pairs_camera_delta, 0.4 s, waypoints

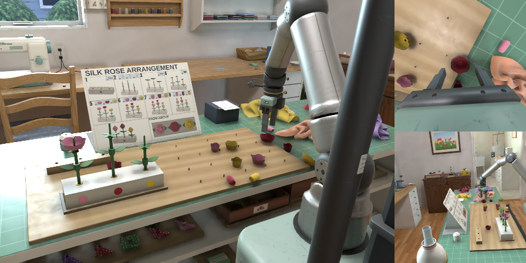R 268 -22 1223, -3 92 39, 54 -31 78, 72. Camera 526, 3 -92 -39

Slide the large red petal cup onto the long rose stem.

position x=-1 y=+32 z=+14 rotation rx=+0.2 ry=+0.1 rz=+0.0
